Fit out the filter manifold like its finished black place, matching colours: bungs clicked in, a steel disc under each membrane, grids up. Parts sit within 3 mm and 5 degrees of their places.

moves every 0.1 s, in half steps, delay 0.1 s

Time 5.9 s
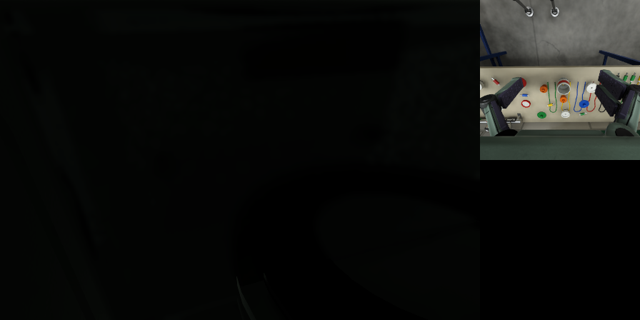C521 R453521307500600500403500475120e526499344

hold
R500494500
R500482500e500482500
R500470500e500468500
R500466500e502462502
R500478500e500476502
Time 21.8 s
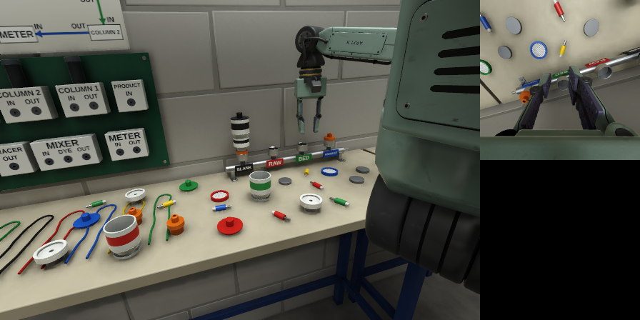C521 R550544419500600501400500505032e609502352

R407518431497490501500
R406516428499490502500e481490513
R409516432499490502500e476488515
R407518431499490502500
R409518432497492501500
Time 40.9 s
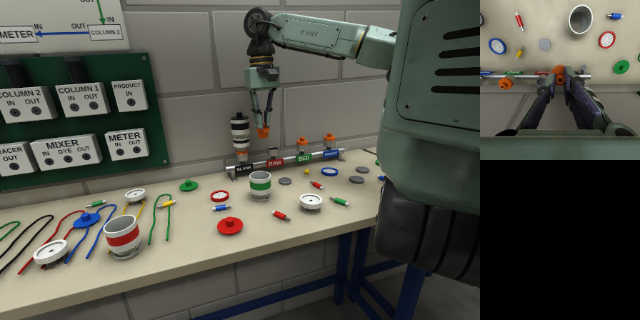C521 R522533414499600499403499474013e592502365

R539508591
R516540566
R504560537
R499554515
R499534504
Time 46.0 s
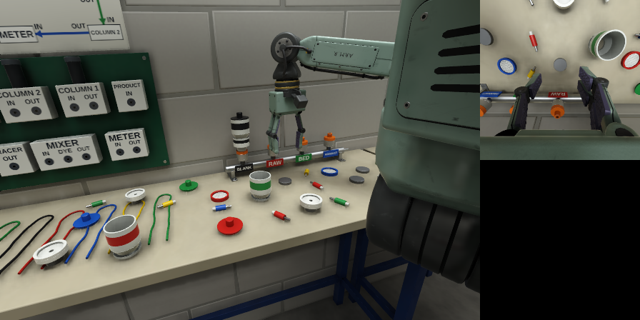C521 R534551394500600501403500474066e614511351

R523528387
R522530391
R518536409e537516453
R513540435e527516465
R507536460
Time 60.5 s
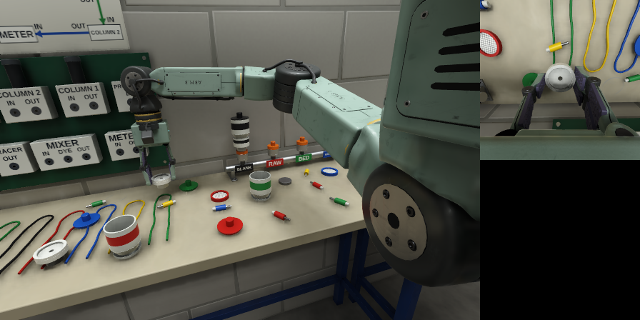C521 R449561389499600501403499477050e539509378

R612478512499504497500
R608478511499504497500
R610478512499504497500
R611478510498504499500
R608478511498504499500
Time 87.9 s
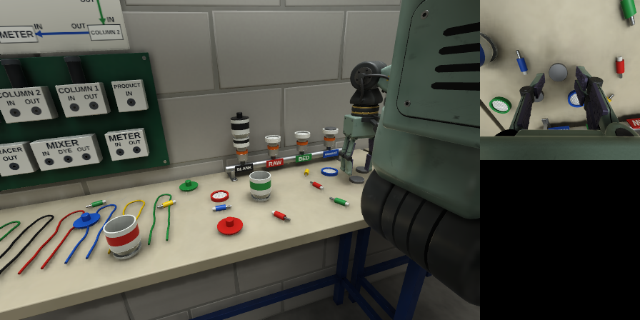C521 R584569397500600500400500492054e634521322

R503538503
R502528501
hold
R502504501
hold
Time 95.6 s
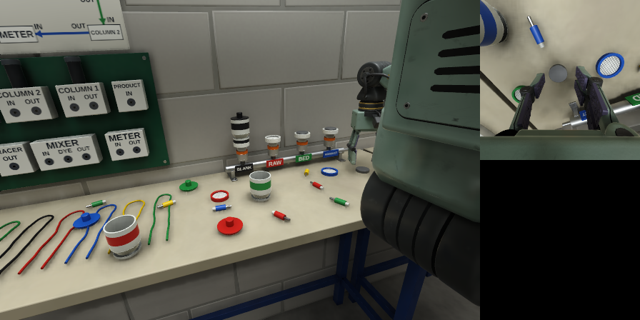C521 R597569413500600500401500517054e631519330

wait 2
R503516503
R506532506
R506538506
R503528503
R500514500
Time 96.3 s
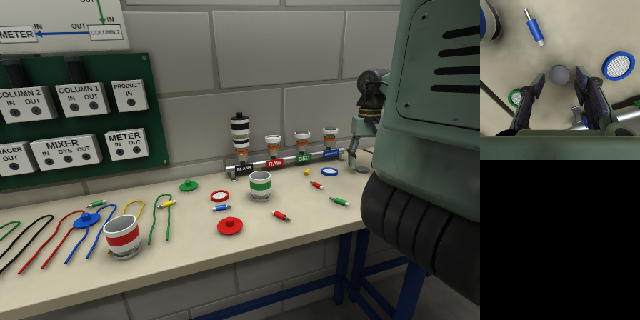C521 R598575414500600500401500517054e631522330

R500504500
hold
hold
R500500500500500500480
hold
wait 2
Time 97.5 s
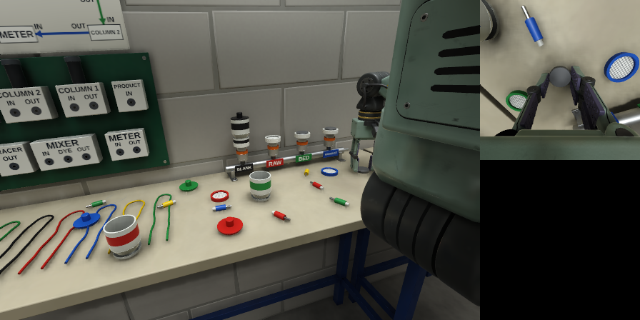C521 R598575414500600500401500517038e631523330

hold
R496492499
R490476499
R473460499500498500500
R452450499500492500500
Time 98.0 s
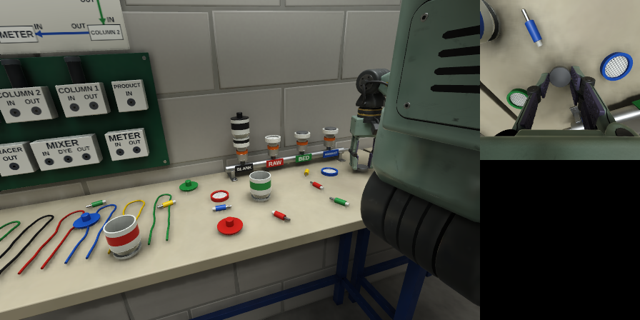C521 R595571414500600500401499517038e630520331

R429446497500488500500
R417446497500486500500
R406450496498484499500
R404454497498484499500
R404454497500484500500
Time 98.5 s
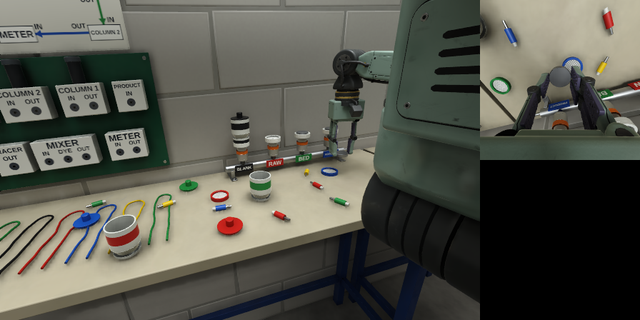C521 R574558413500600500400500504038e624513339

R404452502500482500500
R406454504499484502500
R406454511499484502500
R408454516500484500500
R410452525500484500500
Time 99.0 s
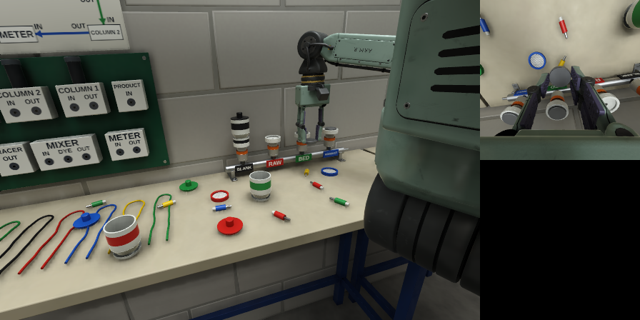C521 R549546414500600500401500489038e611506352

R411454538502484501500
R420458551502484501500
R432472553502484501500
R446490547502488501500
R463508534502492501500
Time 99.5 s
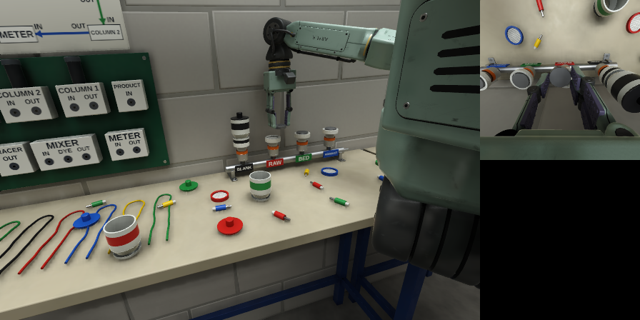C521 R530537426500600500403500476038e591502365

R481516519
R496516507
hold
hold
R500500500
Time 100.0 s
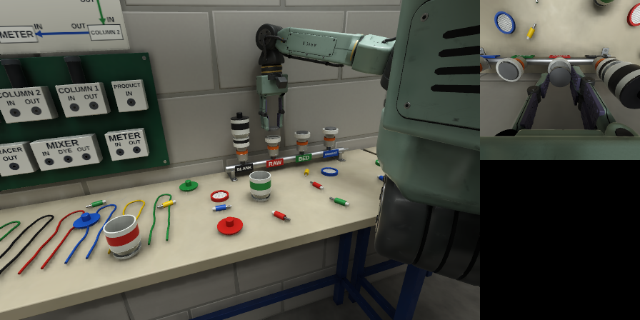C521 R527540428500600500403500474038e589503367

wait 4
R500512500
R500524500
R502530501
R500526500e507504498
R500520500
R500514500
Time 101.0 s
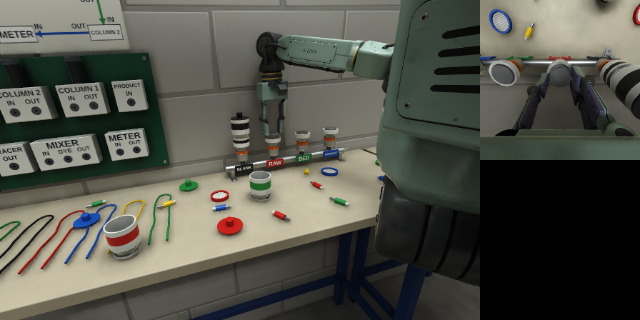C521 R527546428500600500403500474038e591505367

R500508500
hold
hold
R500502500500500500516
hold
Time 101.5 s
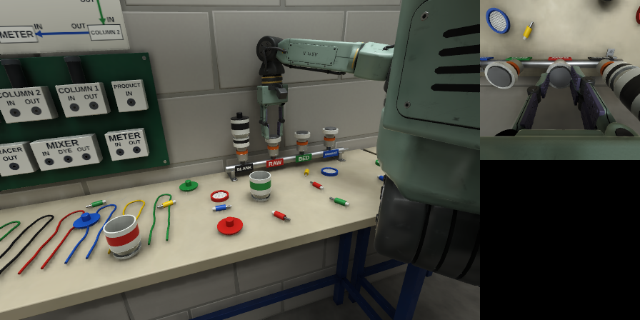C521 R527547428500600500403500474038e591506367

hold
hold
hold
hold
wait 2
R508484496500500500512
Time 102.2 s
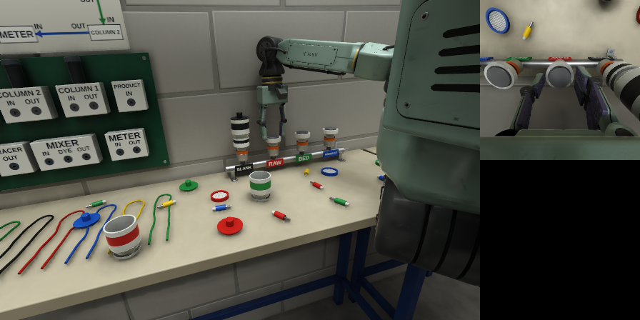C521 R527547428500600500403500474054e591506367

R522470492
R550466483500502500500
R577474473500506500500
R594484466500508500500
R603492465498508499500
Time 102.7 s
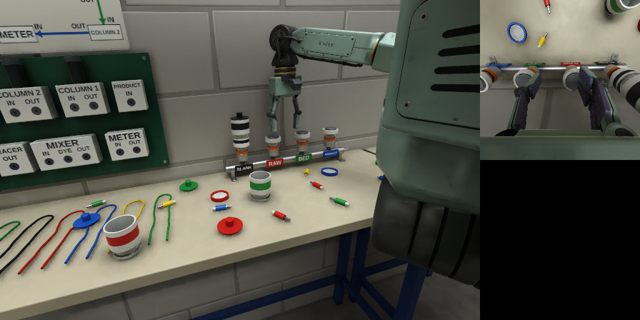C521 R542541423500600501403500478066e602503359

R603500465498508499500
R603508465498510499500
R594530466498510499500
R582556470498508499500
R555582480500508500500
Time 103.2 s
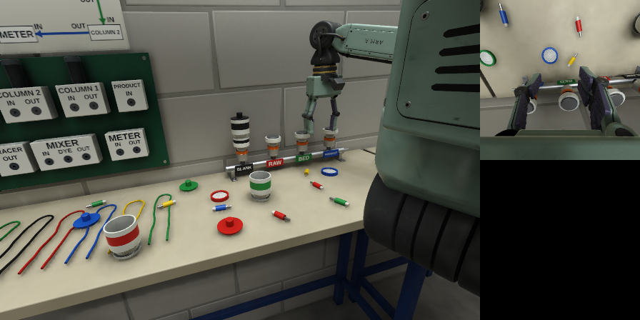C521 R567546414500600500401500485066e619508344

R528596491500508500500
R509588497498508499500
R503576499498506499500
R500550500
R500530500
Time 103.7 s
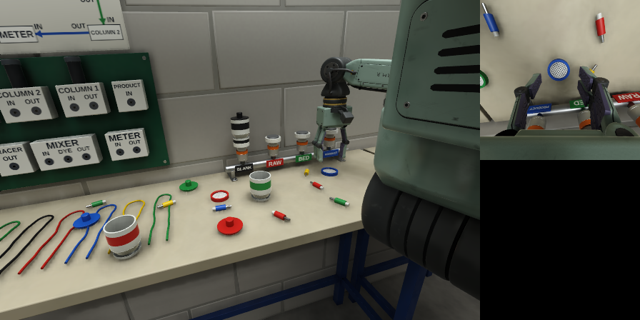C521 R570567413500600500400500491066e624518342

R500512500
R500504500
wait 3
R501512503
R503524503
R503532503
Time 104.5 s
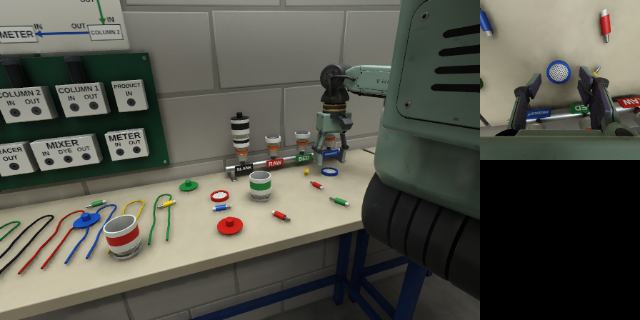C521 R571570414500600500400500491066e624520342

R501532503
R499526502
R500518500
R500508500
hold
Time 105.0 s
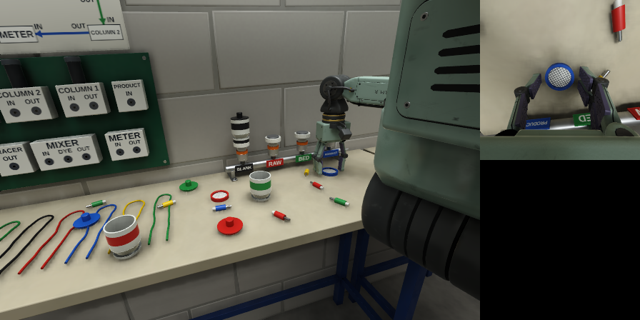C521 R571576414500600500400500491066e625523342

hold
R500500500500500500481
hold
hold
hold
hold
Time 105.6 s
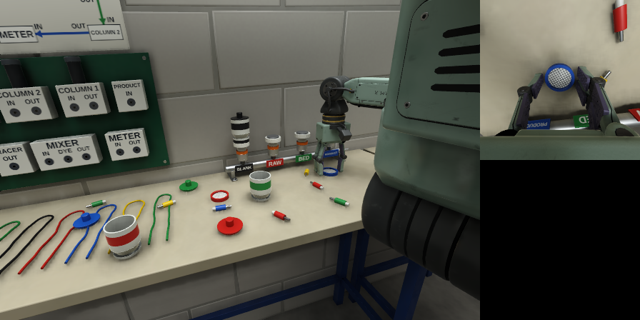C521 R571576414500600500400500491052e625523342

hold
hold
R500500500500502500496
hold
hold
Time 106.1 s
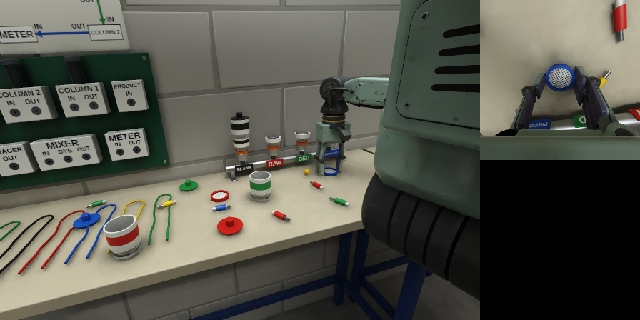C521 R571576414500600500400500492050e625523342

R500496500
R500482500
R500462500
R500434500500504500500
R501412503500510500500
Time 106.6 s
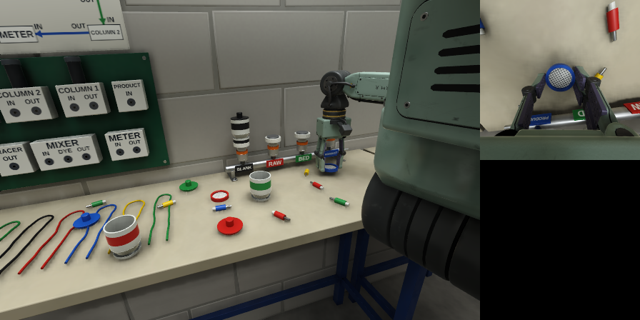C521 R571569414500600500400500493050e624519342

R503400509500516500500
R506398519500518500500
R513404542500518500500
R521422562500518500500
R528444581501516498500
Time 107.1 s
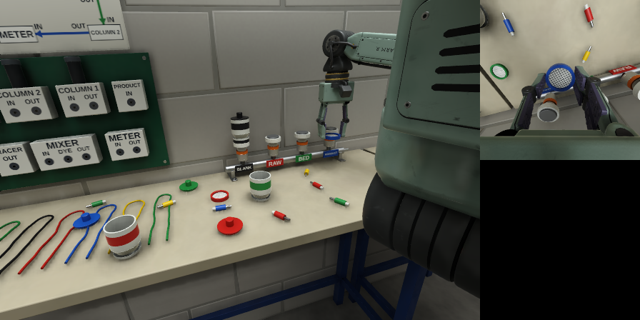C521 R574544422499600500400499508050e616507346

R531464590501516498500
R530480586501514498500
R526492568503512499500
R516502546
R510510527
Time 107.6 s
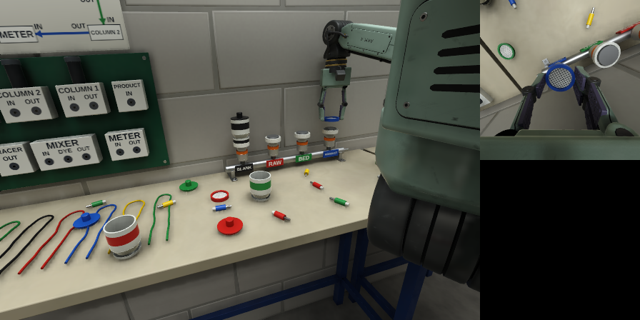C521 R580538441499600500402499519050e604505358

R504510512501500498500
hold
hold
hold
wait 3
R500512500
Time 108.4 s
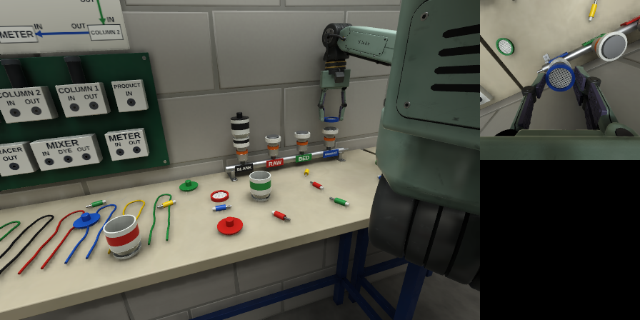C521 R580539442500600500402500519050e603505359

R500524500
R500530500
R500528500
R500522500
R500516500
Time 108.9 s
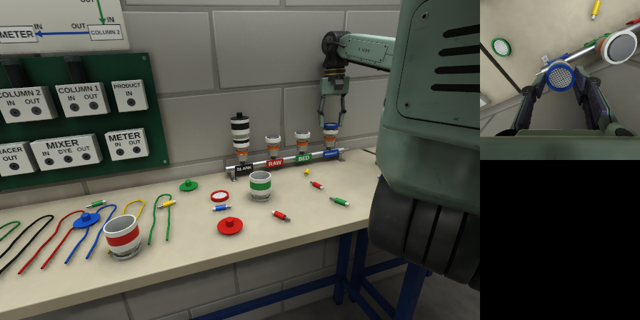C521 R580546442500600500402500519050e605508359

R500508500
hold
hold
R500502500500500500516
hold
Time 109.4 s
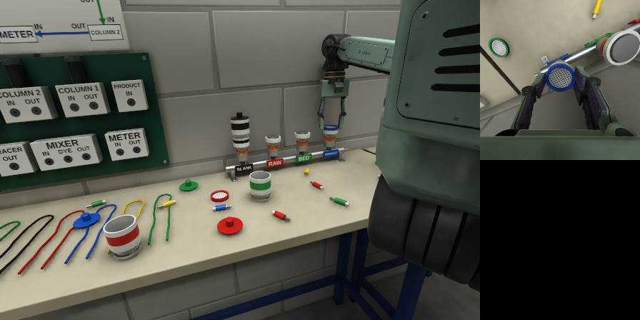C521 R580547442500600500402500519051e605509359

hold
hold
hold
hold
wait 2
R503480499
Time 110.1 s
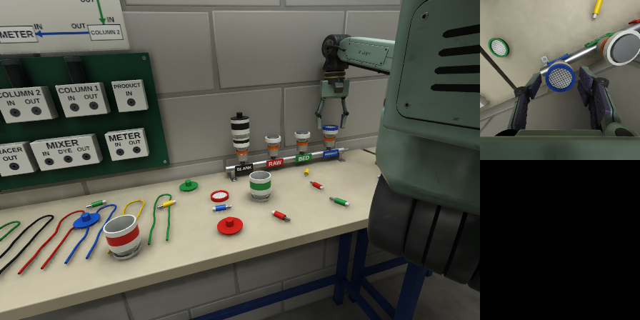C521 R580547442500600500402500519066e605509359

R508462496
R526448485500504500500
R550450477500508500500
R577476465500512500500
R592504457500512500500
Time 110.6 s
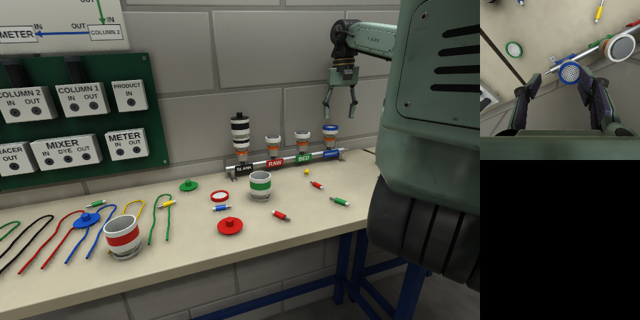C521 R590537438500600500403500524066e608504354

R595528456500512500500
R592536457500512500500
R590548458500512500500
R583560460498512499500
R565578469498512499500e537530458
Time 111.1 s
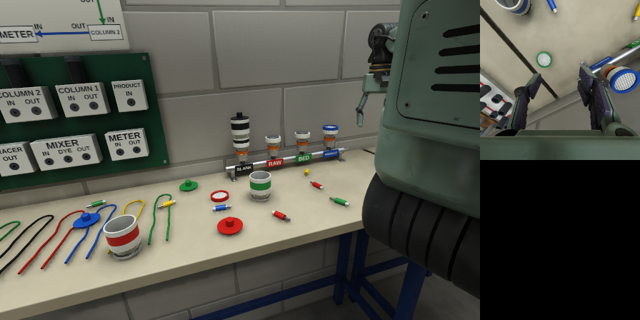C521 R614547427500600500406500535066e622510340

R546588477500512500500
R525584487500510500500
R512570496500508500500
R503550499
R500530500
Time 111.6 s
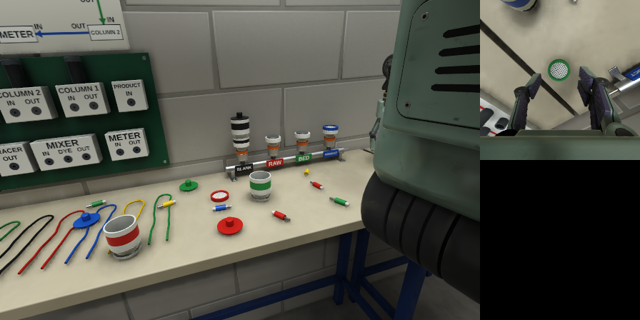C521 R621567424500600500409500542066e628518334

R500514500
hold
hold
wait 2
R501510503
R503522503
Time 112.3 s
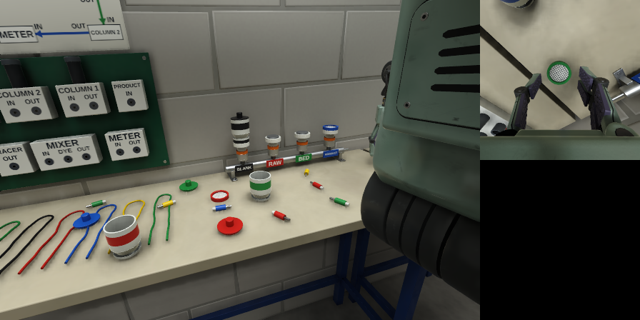C521 R621569424500600500409500542066e628519334

R503532503
R503532503
R502526501
R500518500
R500508500
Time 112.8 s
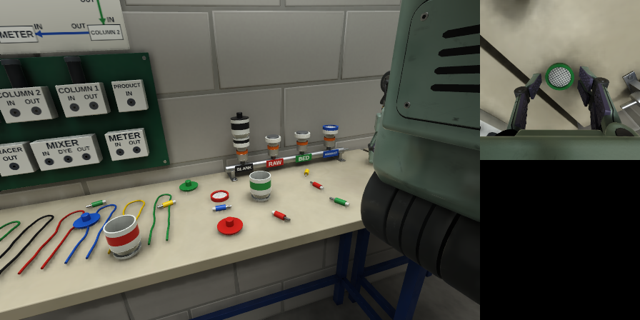C521 R621576424500600500409500542066e629523334

hold
R500500500
hold
R500500500500502500480
hold
R500500500500500500500
hold
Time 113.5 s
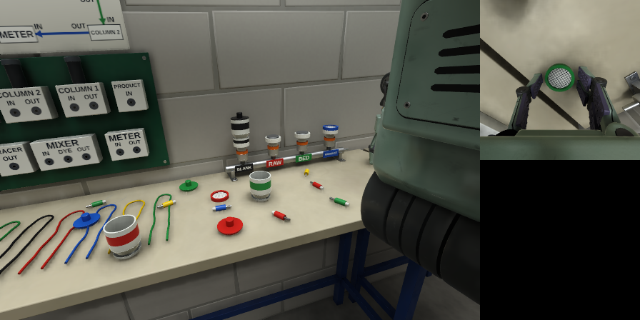C521 R621576424500600500409500542055e629523334

hold
hold
hold
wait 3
R500496500
R500482500
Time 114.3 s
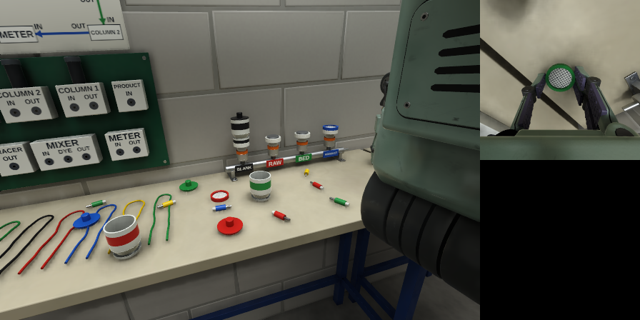C521 R621576424500600500409500542050e629523334

R496462499
R486438497500494500500
R472422495500488500500
R452418492500482500500
R432424488498480499500
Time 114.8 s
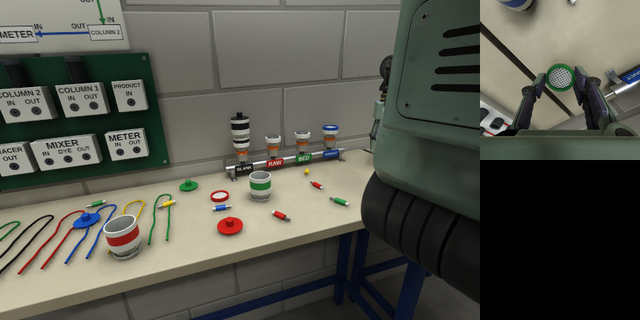C521 R616561423500600501407500536050e627515335

R415440484498480499500
R406454485500480500500
R400462490499480502500
R399462498499480502500
R398464508499480502500
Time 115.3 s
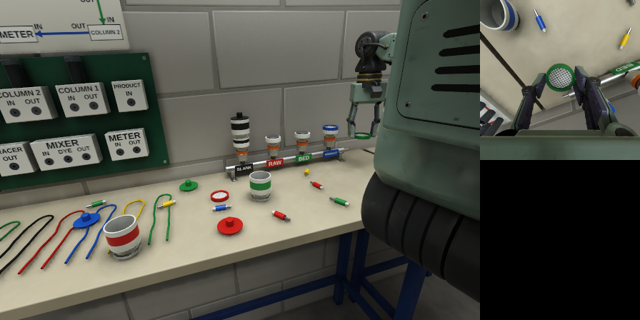C521 R592548420500600501402500518050e623508338

R399464517500480500500
R406466530500482500500
R407466538500482500500
R407466545499480502500
R413472547500480500500
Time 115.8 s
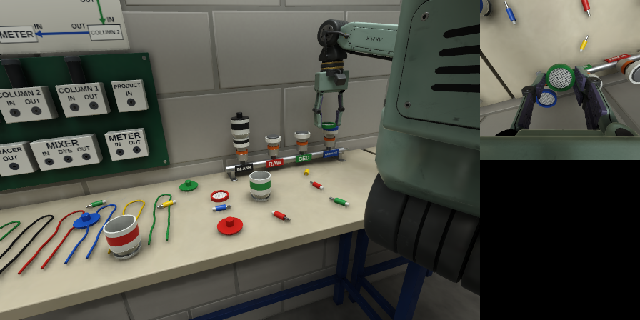C521 R567538428500600500400500500050e609503352

R424486544500484500500
R442502533502488501500
R464514520502492501500
R484518509
hold
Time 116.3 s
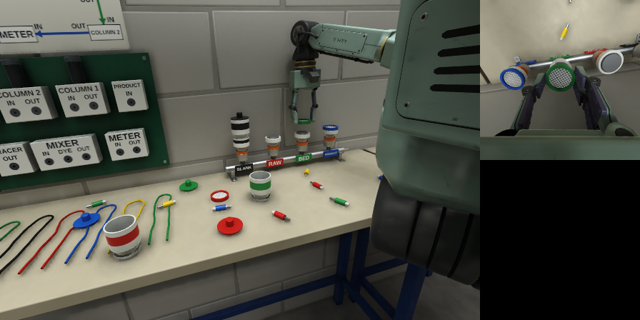C521 R553539435500600500400500491050e599503361

hold
hold
hold
R500502500
hold
hold
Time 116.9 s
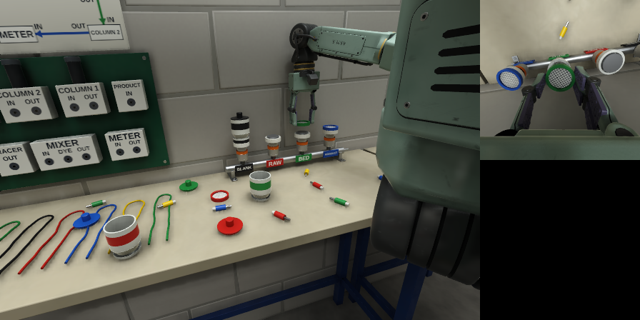C521 R553539435500600500400500491050e599504361

hold
R502512501
R502524501
R503530499
R501526498
R500520500
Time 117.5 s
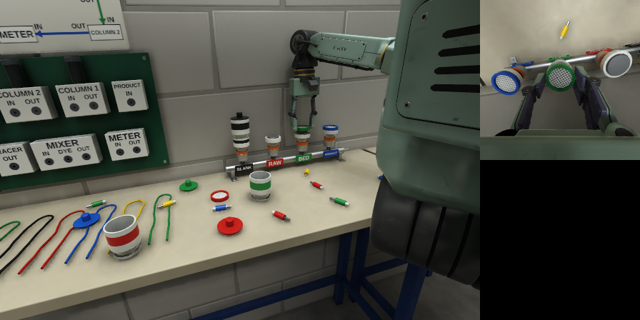C521 R554545435500600500400500491050e601506361

R500514500
R500508500
hold
hold
R500502500500500500516
hold
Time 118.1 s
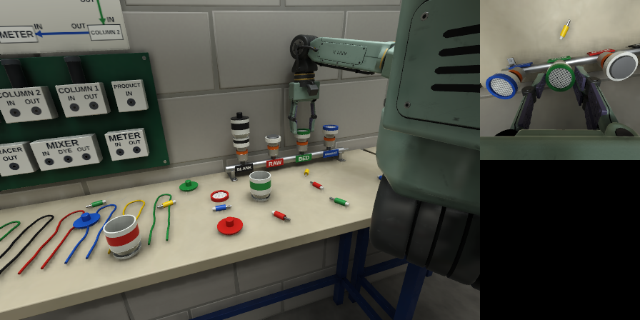C521 R554547435500600500400500491050e601507361

hold
hold
hold
hold
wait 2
R497482497
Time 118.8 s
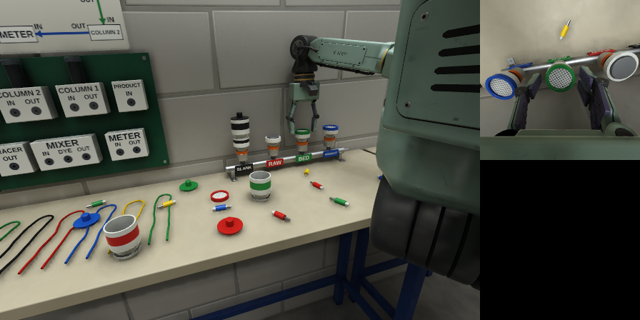C521 R554547435500600500400500491066e601507361

R491466489
R473460466500498500500
R454470442500496500500
R440488427500494500500
R432506418
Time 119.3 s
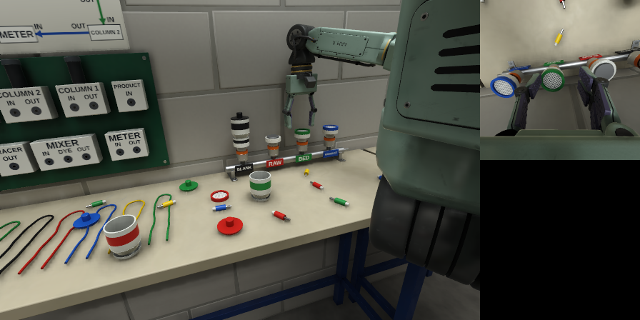C521 R547540427500600501401500489066e602503358

R429516417498494499500e508492488
R427520421497494501500e502492494
R422520425497494501500
R414520429499494502500
R410522436
